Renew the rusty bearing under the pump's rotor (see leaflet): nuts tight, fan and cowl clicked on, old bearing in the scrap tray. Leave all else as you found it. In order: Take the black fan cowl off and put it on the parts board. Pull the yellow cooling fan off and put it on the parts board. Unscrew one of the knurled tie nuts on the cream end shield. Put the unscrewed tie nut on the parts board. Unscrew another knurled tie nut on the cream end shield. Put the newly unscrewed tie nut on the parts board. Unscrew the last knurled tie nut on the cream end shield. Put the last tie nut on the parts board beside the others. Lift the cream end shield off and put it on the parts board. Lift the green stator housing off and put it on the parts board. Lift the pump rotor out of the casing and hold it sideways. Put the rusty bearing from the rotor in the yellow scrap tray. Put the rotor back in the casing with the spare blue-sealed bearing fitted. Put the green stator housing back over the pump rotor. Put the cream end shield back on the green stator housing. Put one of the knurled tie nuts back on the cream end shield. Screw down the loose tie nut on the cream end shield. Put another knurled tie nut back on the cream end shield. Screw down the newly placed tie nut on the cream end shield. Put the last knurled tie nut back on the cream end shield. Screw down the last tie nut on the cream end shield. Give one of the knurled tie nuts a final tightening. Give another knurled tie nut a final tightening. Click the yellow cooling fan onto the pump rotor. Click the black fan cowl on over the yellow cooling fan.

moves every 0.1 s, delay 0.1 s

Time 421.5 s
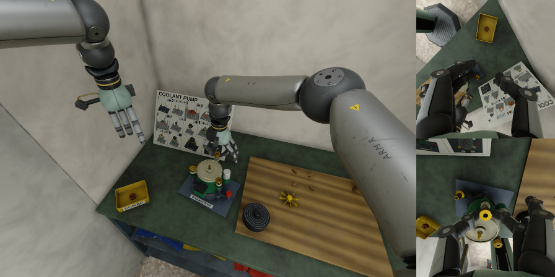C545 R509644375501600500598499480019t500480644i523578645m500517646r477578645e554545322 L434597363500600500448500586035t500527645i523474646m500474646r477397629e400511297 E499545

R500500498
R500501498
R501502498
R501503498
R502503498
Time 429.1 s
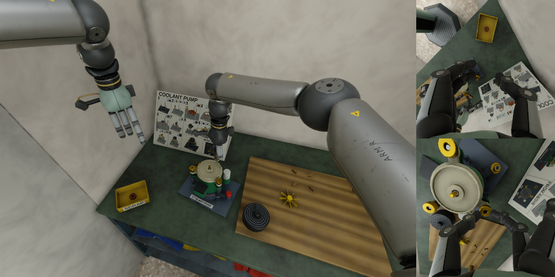C545 R508643375500600500473500596016t500482645i523602629m500516646r477602629e556550323 L434598363500600500448500586035t500527645i523474646m500474646r477397629e399511297 E499545

R500499498501445501500
R500499498501445501500
R500499498501445501500e490486498
R501499498501445500500
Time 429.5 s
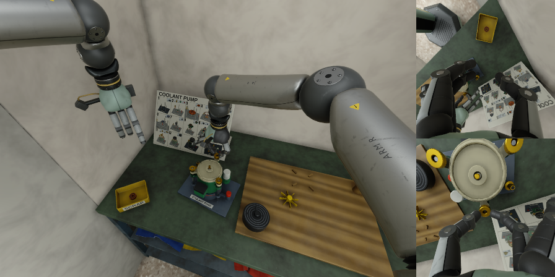C545 R508643375500600500411500545016t500482645i523602629m500516646r477602629e554544322 L434597363500600500448500586035t500527645i523474646m500474646r477397629e399511297 E499545

R501499498501445500500e493495499
R501499498500446501500e497502500
R502500498500445501500e498503500
R502499498501444501500e498503500
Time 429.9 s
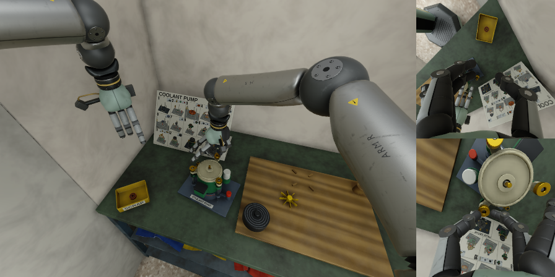C545 R508643375500600500406500465016t500482645i523602629m500516646r477602629e553540322 L434597363500600500448500586035t500527645i523474646m500474646r477397629e400511297 E499545

R501499498501444500500e497502500
R501499498501445500500e497504501
R501499498501445500500e498504501
R502500499500445501500
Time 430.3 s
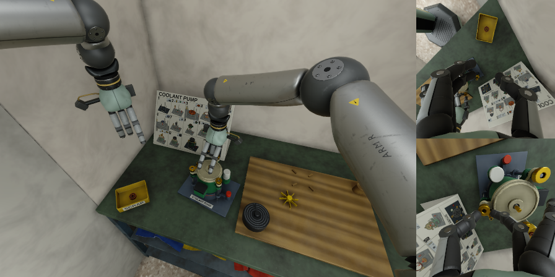C545 R508644375500600500464500407016t500482645i523602629m500516646r477602629e553540322 L434598363500600500448500586035t500527645i523474646m500474646r477397629e399511297 E499545

R502500498500445501500e497502500
R501498499501446501500e498503500
R502499498501445500500e497503500
R501499499501444500500e496503500
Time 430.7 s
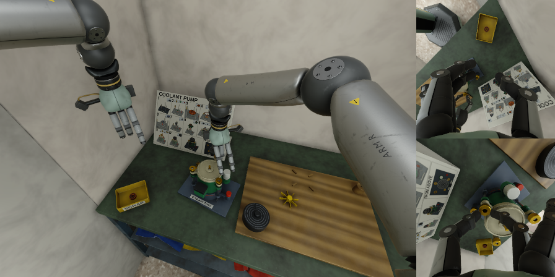C545 R508643375500600500544500410016t500482645i523602629m500516646r477602629e553539322 L434598363500600500448500586035t500527645i523474646m500474646r477397629e399511297 E499545

R501499499501445501500e497502500
R501499499501446501500e497502500
R502499499501445500500e498505501
R502499499500445500500e497506501
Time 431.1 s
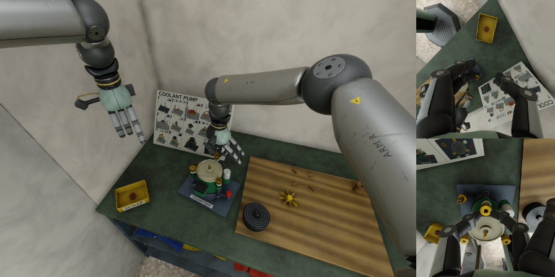C545 R508643375500600500596500472016t500482645i523602629m500516646r477602629e553539321 L434597363500600500448500586035t500527645i523474646m500474646r477397629e400511297 E499545

R501500499500445501500
R501500498501445501500e495498499
R500498499501445501500
R501501499501456500500
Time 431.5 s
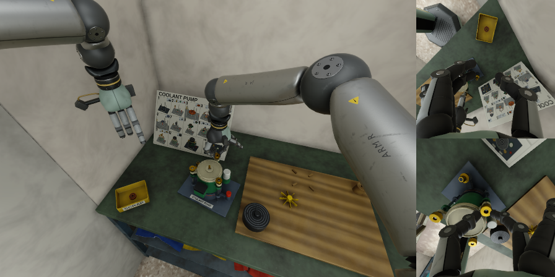C545 R508643375500600500585501553016t500482645i523602629m500516646r477602629e552538321 L434597362500600500448500586035t500527645i523474646m500474646r477397629e400510297 E499545

R501506498501477500500
R501508498500504500500
R501505498499532500500
R502504498499549500500
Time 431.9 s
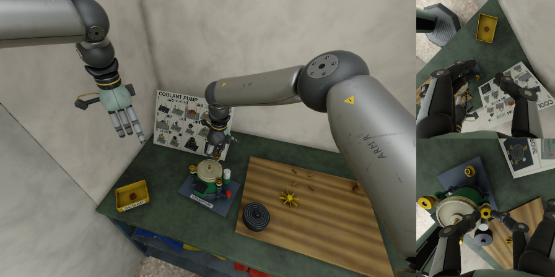C545 R508645376500600500574500567016t500482645i523602629m500516646r477602629e551537321 L434597363500600500448500586035t500527645i523474646m500474646r477397629e400510297 E499545

R502504497499555500500
R502503497499557500500
R502502497499557499500m500497500
R502501497499558499500
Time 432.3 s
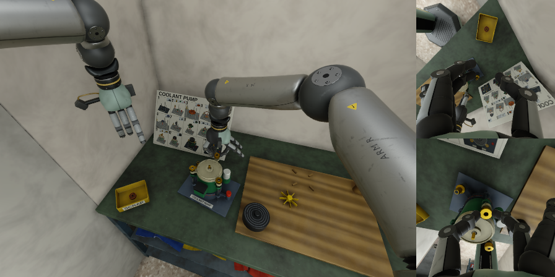C545 R508645376500600500600500493020t500481645i523602629m500519647r477602629e554543322 L434597363500600500448500586035t500527645i523474646m500474646r477397629e400511297 E499545

R502501497500557500500m500496500
R502501497500556500500t500502500m500495499
R502501497499556499500e495510500
R501501497498557499500m500494498e492505501
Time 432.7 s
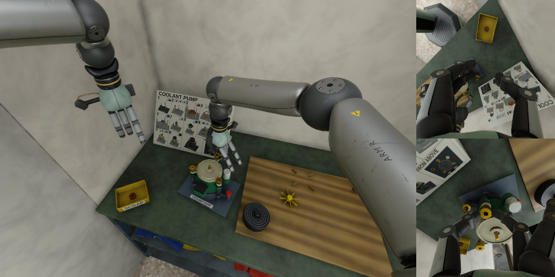C545 R508646375499600501562501422020t500481645i523602629m500518648r477602629e556550323 L434597363500600500448500586035t500527645i523474646m500474646r477397629e399511297 E499545

R501501497499557500500t500503500e495503500
R501501497500556500500t500504500e497502501
R501501497499557500500m500494499 Le503502502
R501501497499556500500t500505499m500494498e496505501
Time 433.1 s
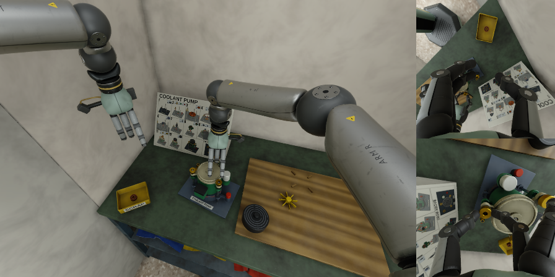C545 R508649375500600501483500401020t500480646i523602629m500517647r477602629e556554323 L434601363500600500448500586035t500527645i523474646m500474646r477397629e399512297 E499545

R501501498499555499500m500494498e493499501
R500499498499555499500t500506498e492498500
R501499497499555500500t500507498e496501500
R501498498499555500500m500494498e495501500
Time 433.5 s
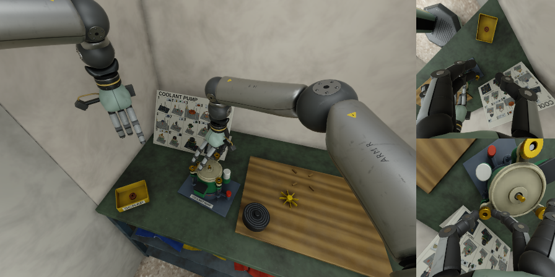C545 R508646375500600500416500446020t500480646i523602629m500517647r477602629e555551323 L434597362500600500448500586035t500527645i523474646m500474646r477397629e399511297 E499545

R501499498500556500500t500508497e496503501
R501499498500555500500m500493498e496504500 Le504502502
R501499498499556500500t500508497e496503501
R500498498499556499500t500508497e494502501
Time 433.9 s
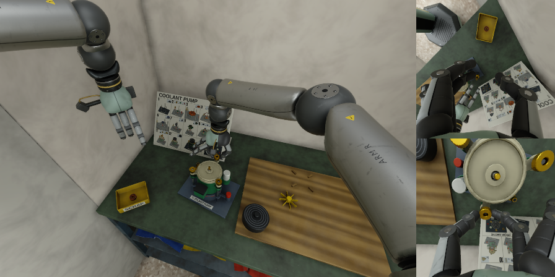C545 R508647375500600500404500526019t500481646i523602629m500517647r477602629e555551323 L434598362500600500448500586035t500527645i523474646m500474646r477397629e399510297 E499545

R500498498500555499500t500508497m500492497e495499500 Le504500503
R500498498500555500500e498502501
R501499498500555500500t500509497m500491497e497502500
R501499499500555500500
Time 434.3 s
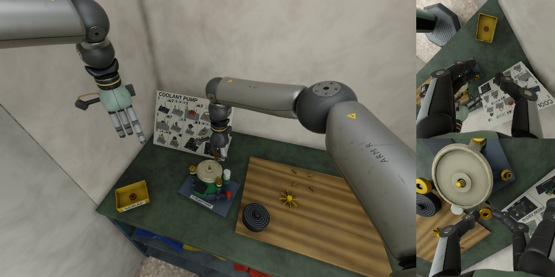C545 R508647375500600500455500589019t500481645i523602629m500518647r477602629e555551323 L434598363500600500448500586035t500527645i523474646m500474646r477397629e399511297 E499545

R501499499500555500500t500509497m500490497
R501496499499544500500
R501492499499523500500t500509496
R501489499500507500500m500489496
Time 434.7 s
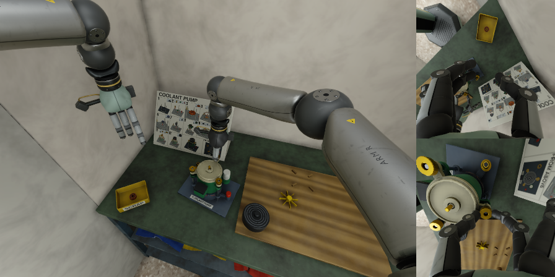C545 R508647375500600499523501597019t500482645i523602629m500518647r477602629e556555323 L434598363500600500448500586035t500527645i523474646m500474646r477397629e399511297 E499545

Rm500489496
Rt500499500m500498499
Rt500495502m500505502
Rt500493503m500507503
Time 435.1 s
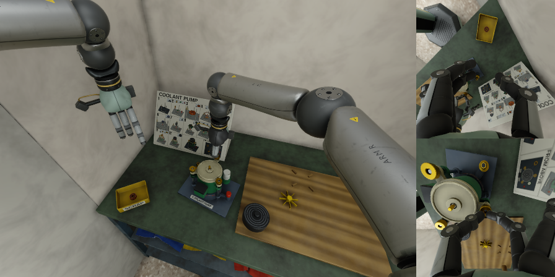C545 R508644375500600500525500597002t500489642i523602629m500509644r477602629e556554323 L434598363500600500448500586035t500527645i523474646m500474646r477397629e399511297 E499545

Rm500506502
R501499498500497500500
R500499498501480500500e495490501
R500498498501460500500e493483500
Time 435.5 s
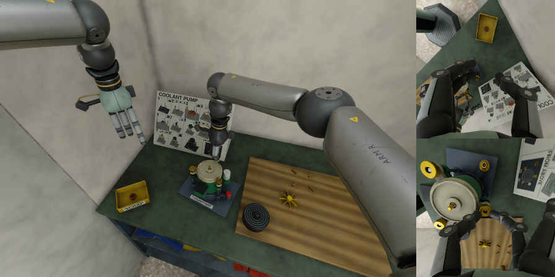C545 R508644375500600500520500598014t500483645i523602629m500515646r477602629e556554322 L434598363500600500448500586035t500527645i523474646m500474646r477397629e399511297 E499545

R501498498501449500500m500501500
R500499498500448501500e492488499
R500499498500447501500
R501499499501447500500
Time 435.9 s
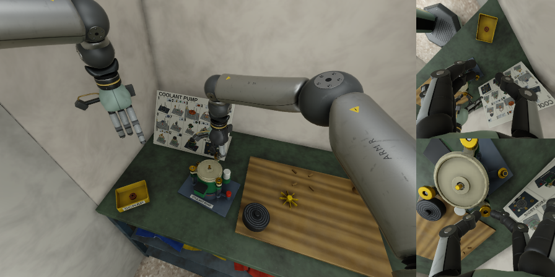C545 R508643375500600500448500585016t500483645i523602629m500516646r477602629e555546322 L434597363500600500448500586035t500527645i523474646m500474646r477397629e399511297 E499545

R501499499501448500500
R500499498500448501500
R501499497500447501500
R501499497501447500500e496499500
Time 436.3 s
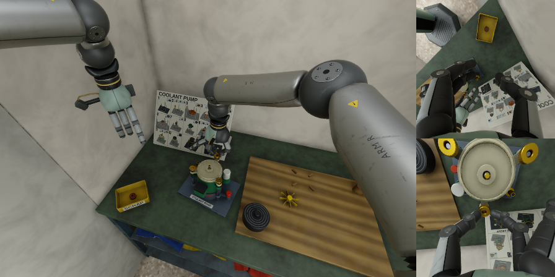C545 R508643375500600500402500522016t500483645i523602629m500516646r477602629e553541322 L434597363500600500448500586035t500527645i523474646m500474646r477397629e400511297 E499545

R501500498501447500500e497503500
R502500499500448500500e496503500
R502499498500447500500e496502500
R501498498500447501500e498501500
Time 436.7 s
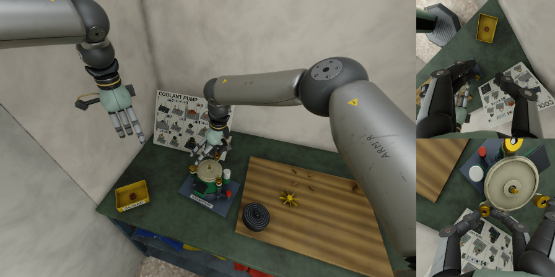C545 R508643375500600500416500446016t500483645i523602629m500516646r477602629e552540322 L434597363500600500448500586035t500527645i523474646m500474646r477397629e399511297 E499545

R502500498500448501500e498502500
R502499499501447500500e498503500
R501499499501447500500e496502500
R501500498500447500500e496501500
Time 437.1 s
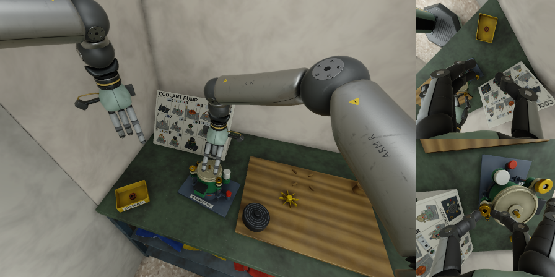C545 R508643375500600500480500402016t500483645i523602629m500516646r477602629e553539322 L434597363500600500448500586035t500527645i523474646m500474646r477397629e399510297 E499545

R501499499500446501500e496501500
R502499498501447501500e498502500
R502499499501448500500e500506501
R502499499501447500500e498506501
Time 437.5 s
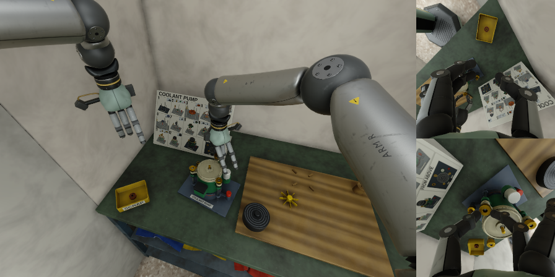C545 R508643375500600500557500418016t500483645i523602629m500516646r477602629e553539321 L434597363500600500448500586035t500527645i523474646m500474646r477397629e400510297 E499545

R501500499500447501500
R501500498500447500500e496502500
R501498499501447500500e498506501
R502500499500450501500e498504500
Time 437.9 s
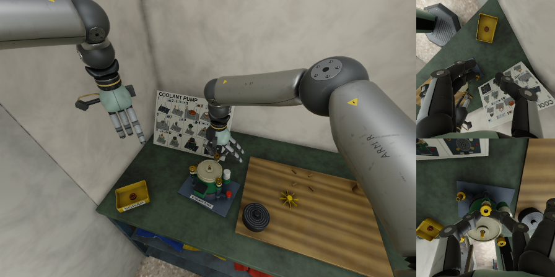C545 R508644375500600500599500483016t500483645i523602629m500516646r477602629e552540322 L434598363500600500448500586035t500527645i523474646m500474646r477397629e399511297 E499545

R502504498500468501500e495506500
R501508498500490500500e495510501
R501506499500518500500e498514502
R501504498500541500500
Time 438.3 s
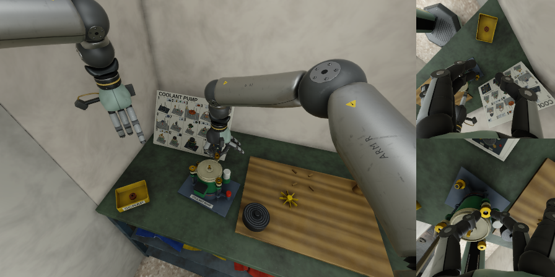C545 R508645375500600500598500518016t500482645i523602629m500516646r477602629e552541322 L434597363500600500448500586035t500527645i523474646m500474646r477397629e399511297 E499545

R502504497500552500500
R501502498500553499500
R502502498499554499500m500497500
R502501498499555500500
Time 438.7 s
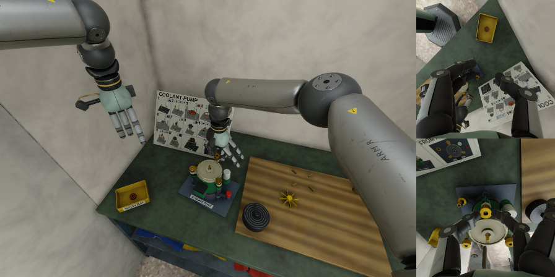C545 R508646375500600500585500447019t500481645i523602629m500518647r477602629e555547323 L434598363500600500448500586035t500527645i523474646m500474646r477397629e399511297 E499545

R502501498500555500500m500496500e500511501
R502501497500554499500t500502500e496504500
R501501497499554499500m500496500e494503501
R501501498499555500500m500496499e495504500
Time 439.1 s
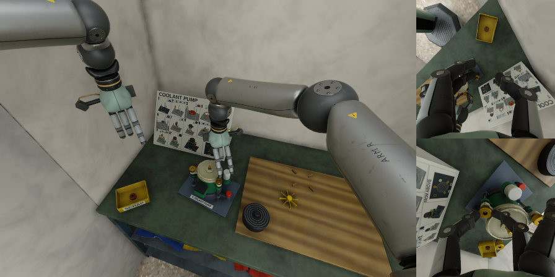C545 R508646375500600500521500402019t500480645i523602629m500517647r477602629e556551323 L434598363500600500448500586035t500527645i523474646m500474646r477397629e399511297 E499545

R501501498499555500500t500504499m500496499e495503500
R502501498500554500500
R502501497500553499500t500505499m500495498e496505500
R501500497499553500500e495500500
